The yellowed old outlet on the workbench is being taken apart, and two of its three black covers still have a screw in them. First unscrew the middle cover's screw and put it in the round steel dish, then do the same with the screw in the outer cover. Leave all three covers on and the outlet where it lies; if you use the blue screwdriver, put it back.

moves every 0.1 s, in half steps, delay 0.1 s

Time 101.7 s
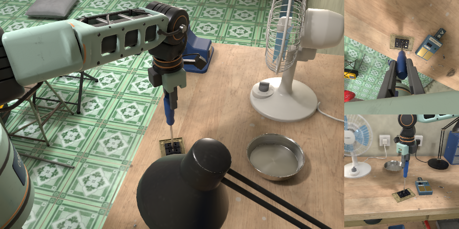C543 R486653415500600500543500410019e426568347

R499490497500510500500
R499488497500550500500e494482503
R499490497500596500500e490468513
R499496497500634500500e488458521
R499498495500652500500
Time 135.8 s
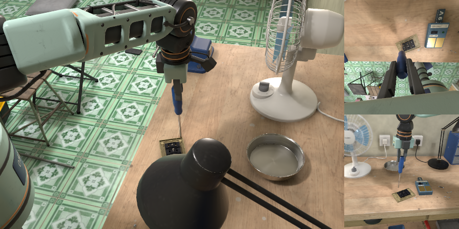C543 R492648419502600506481506402019e426566350

R536502530517646507500
R536502530519646511500
R535502532520646514500e507480541
R534504533522646515500e508484539
R536504534521646516500e508486542
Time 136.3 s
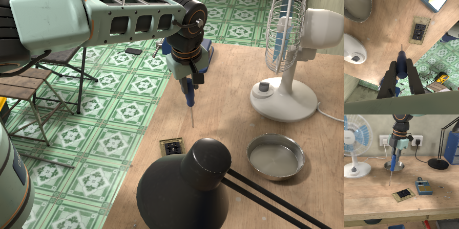C543 R500649425505599514407510464019e427561358

R533504535521644519500
R535504536522644522500
R535504536523644525500
R536504537524644526500e509490549
R535504539528642528500
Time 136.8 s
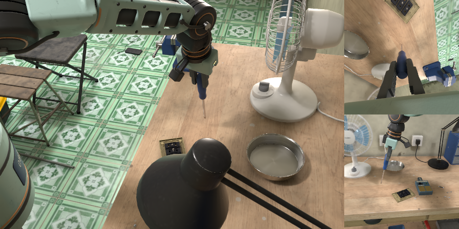C543 R507650433509597522426492566019e429558369

R537504540529642530500
R537504540529640533500
R539504541528640535500
R541504542529640538500e513504554
R542504540531638539500e515508550
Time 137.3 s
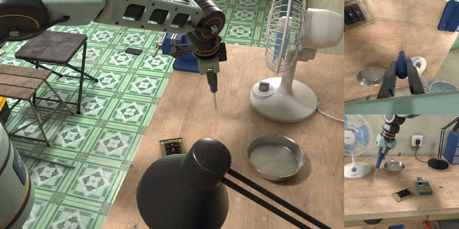C543 R514651441512595529505470595019e431558378

R542504540532638541500e516514548
R543504538532636544500
R543504538534636545500
R545504538535636548500
R545506538537634549500
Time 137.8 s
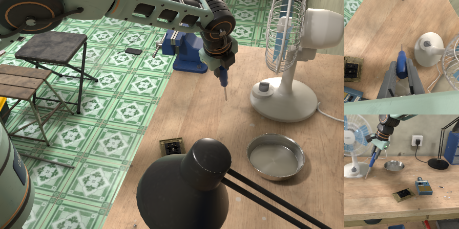C543 R522653449516592536586469541019e434560388

R543514534535626548500
R538524531532612544500
R527542520523580532500e521538524
R515558511514548520500
R503558495507522508500
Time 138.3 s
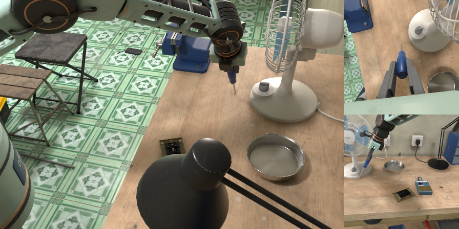C543 R530657455519589542594497465019e437566398

R493548480
R483542462
R474550446
R470562439
R470570439
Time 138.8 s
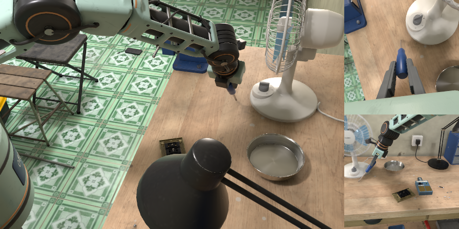C543 R528667449520588544591500459020e439569393

R470570444
R473574447
R477578452
R480582459
R483584465
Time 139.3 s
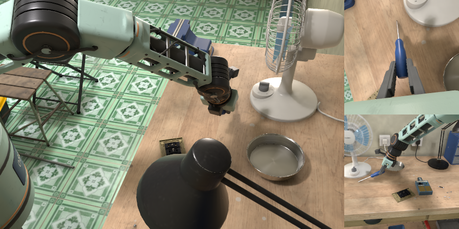C543 R523683438520588544591500459020e440573384

R486584471
R489572480
R492556486e511538488
R496536491
R499522495497500501510
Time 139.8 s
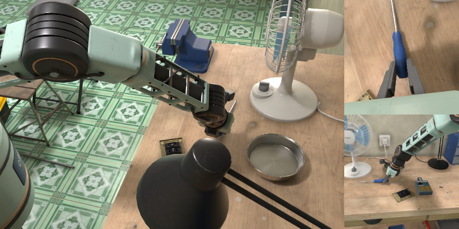C543 R521696434519588544591500459019e443580381

R499510497499500502509
R498504499
hold
hold
hold
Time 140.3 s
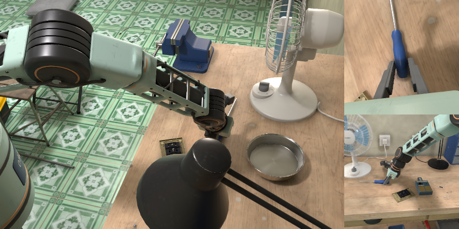C543 R521698434519588544591501459028e443583380

R500496500498500499500
hold
hold
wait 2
R500496500500500500505
R500490500
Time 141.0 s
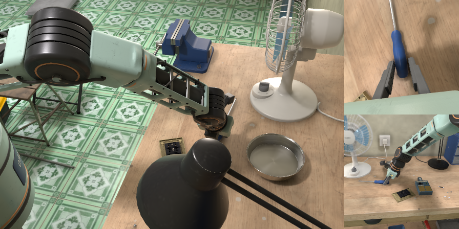C543 R521698434519588543591500459028e443582380

R500478500
R497466501
R496456500
R489450496496500502495
R463452481487500506500
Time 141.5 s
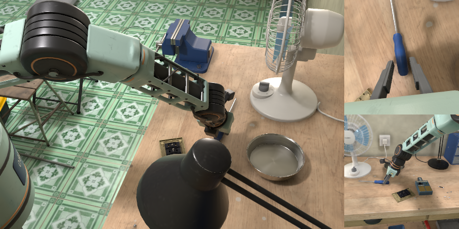C543 R521693434519588543591500459033e442579381

R430458465475500511489
R399470447465500517500
R379480433457500519494
R369490427452500523500e452410579
R367492426452500523497
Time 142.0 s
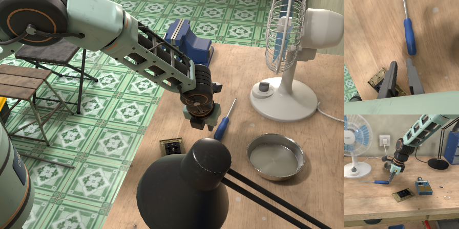C543 R508686427513595528591500459017e436563388

R383494435459500520500
R408494447466500515500
R443496467478500510500
hold
hold
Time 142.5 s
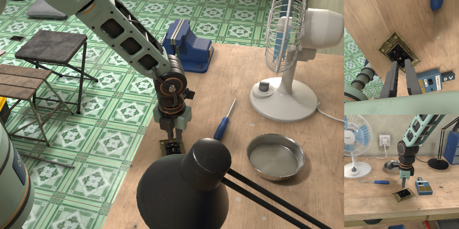C543 R487685415502600503591500459014e428551401

hold
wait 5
R499500502
hold
hold
R502516501
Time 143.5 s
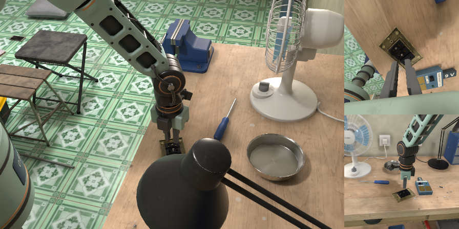C543 R485685414500600500591500460014e427551402

R503532499
R503546499
R500550500
R500542500
R500534500
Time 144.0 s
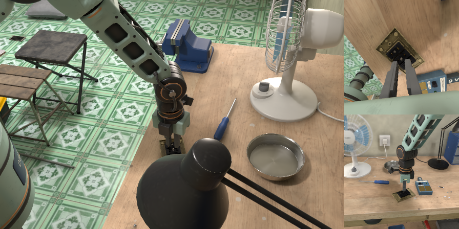C543 R486691414500600500591500460014e430555403

R500522500
R500516500
hold
hold
hold
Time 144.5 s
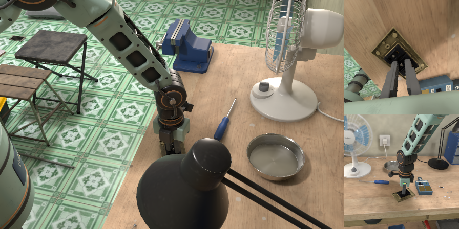C543 R486696414500600500591500460013e432558404

R500500500
R500498500500500500493
R500498500500500500493
R500498500500500500493
hold
R500498500500500500492
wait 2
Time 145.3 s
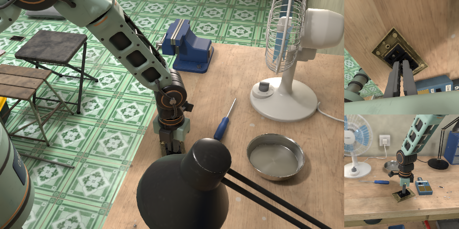C543 R486695414500600500591500460005e432558404

hold
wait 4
R497496501
R497490501
R498484499
R500478500
